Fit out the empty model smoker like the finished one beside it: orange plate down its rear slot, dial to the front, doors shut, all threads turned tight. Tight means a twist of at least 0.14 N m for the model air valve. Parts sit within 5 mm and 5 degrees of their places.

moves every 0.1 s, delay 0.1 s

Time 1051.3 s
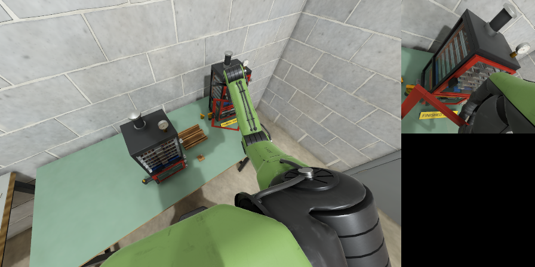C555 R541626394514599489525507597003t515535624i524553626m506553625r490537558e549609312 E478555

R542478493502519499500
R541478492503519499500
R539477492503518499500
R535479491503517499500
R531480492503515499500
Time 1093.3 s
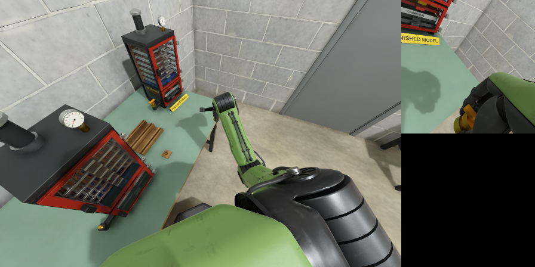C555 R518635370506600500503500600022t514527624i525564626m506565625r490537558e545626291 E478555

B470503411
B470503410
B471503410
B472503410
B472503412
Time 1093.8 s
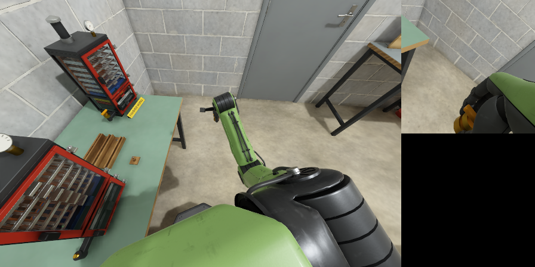C555 R518635370506600500503500600022t514527624i525564626m506565625r490537558e545626291 E478555

B472503414
B472503416
B473503417
B474503420
B475502423
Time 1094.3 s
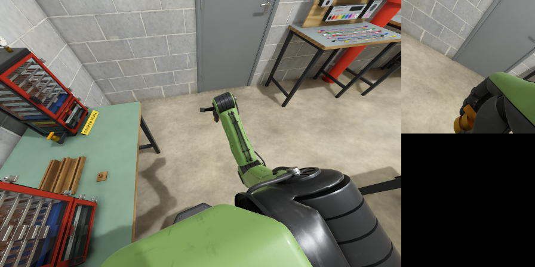C555 R518635370506600500503500600022t514527624i525564626m506565625r490537558e546626291 E478555

B476502427
B478502429
B479502432
B480502437
R499500500 B481502441
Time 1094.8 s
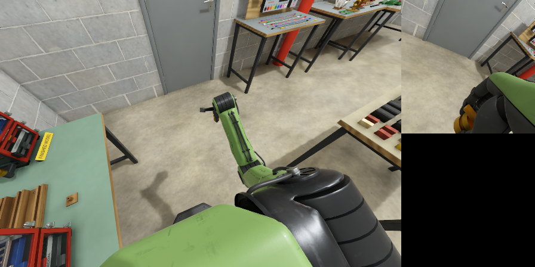C555 R518635370506600500503500600022t514527624i525564626m506565625r490537558e546626291 E478555

B483502446
B485502451
B486502457
B488502462
R499499500 B490501467
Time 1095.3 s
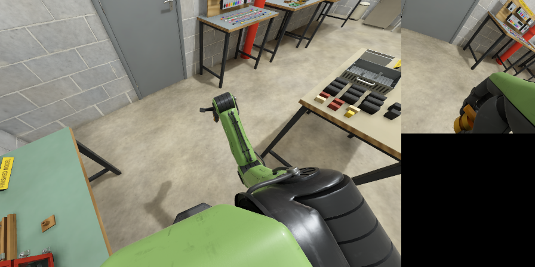C555 R518635370505600500503500600022t514527624i525564626m506565625r490537558e545626291 E478555

B492501472
B493501477
B495501483
B497501490
hold
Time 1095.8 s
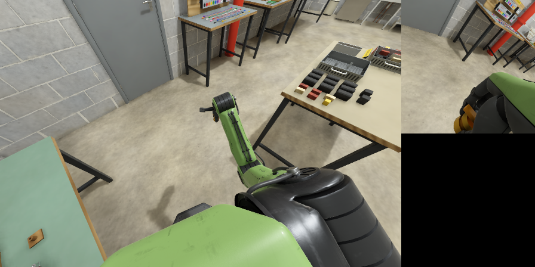C555 R518635370505600500503500600022t514527624i525564626m506565625r490537558e545626291 E478555

hold
B500500500
B499500501
B498500506
B496500512
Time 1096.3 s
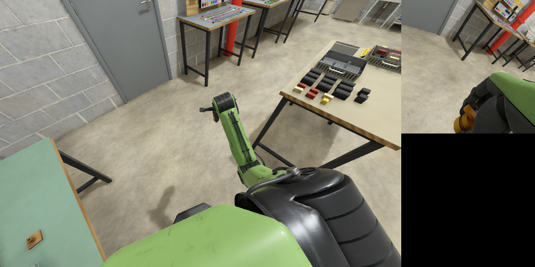C555 R518635370505600499503500600022t514527624i525564626m506565625r490537558e545626291 E478555

R499499500500500500500 B494500520
B491500527
B489500535
B487499541
B485499548
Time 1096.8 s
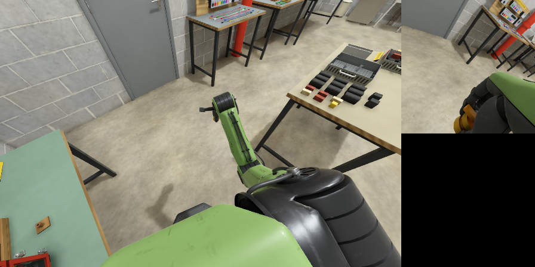C555 R518635370505600499503500600022t514527624i525564626m506565625r490537558e545626291 E478555

R499500500 B483499553
B481499559
B479499565
R499499499 B477498571
B476498576
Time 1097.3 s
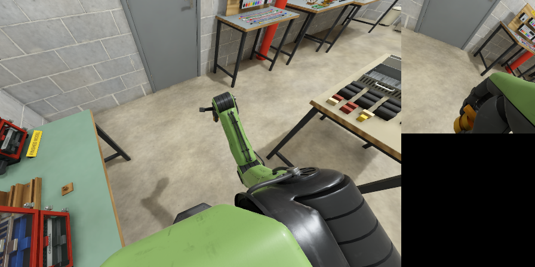C555 R518635370505600499503500600022t514527624i525564626m506565625r490537558e545626291 E478555

B474498580
B473497583
B472497588
R499499500 B471497590
B470497590
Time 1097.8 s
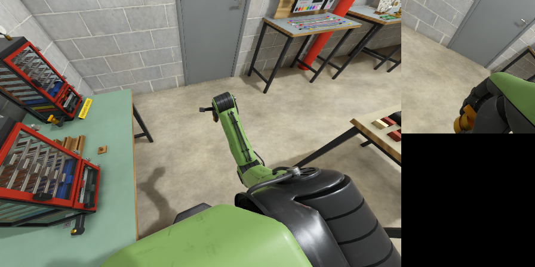C555 R518635370505600499503501600022t515527624i525564626m506565625r490537558e545626291 E478555

B469496592
B469496594
B469496593
B469496591
R500500500500500500500 B469496591
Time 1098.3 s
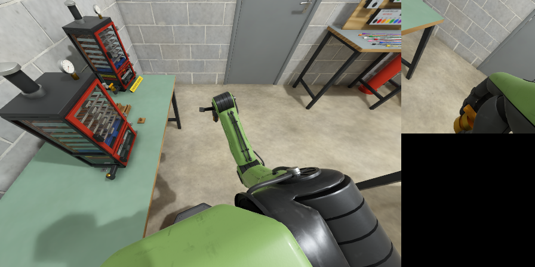C555 R518635370505600499503501600022t514527624i525564626m506565625r490537558e545626291 E478555

B469496590
B469496588
B469496586
B470497583
B471497581
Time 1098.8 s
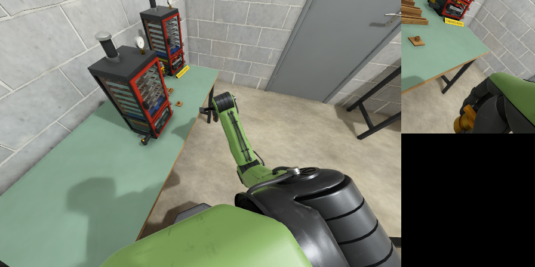C555 R518635370505600499503501600022t514527624i525564626m506565625r490537558e545626291 E478555

B472497579
B473497578
B475497574
B476497570
B478497565
